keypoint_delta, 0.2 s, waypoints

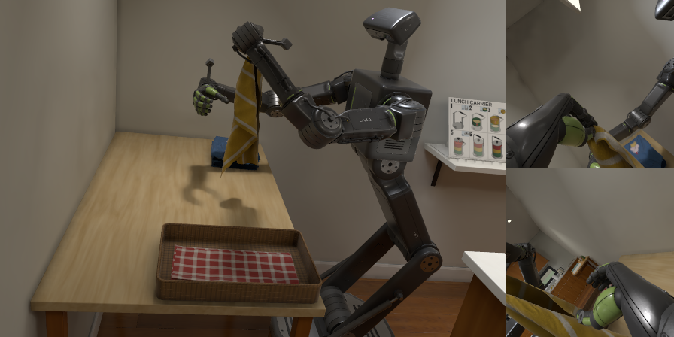R -67 367 1440, 67 3 -74, -74 1 -67, 51, tips 15 14 125, 21 80 125, 4 80 126, -12 81 122, -27 82 109. L 30 191 1394, 4 71 71, -3 71 -71, 0, tips 14 -40 125, 21 -51 126, 6 -51 127, -12 -47 121, -28 -49 109. Base. Camera 722, 5 38 93, 99 -13 0

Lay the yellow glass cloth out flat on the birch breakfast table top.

R505486487507496509504495500t500500500i500500500m500500500r500500500l500500500 L500500500t505467484i498520491m500511494r500500500l500500500 B500500500
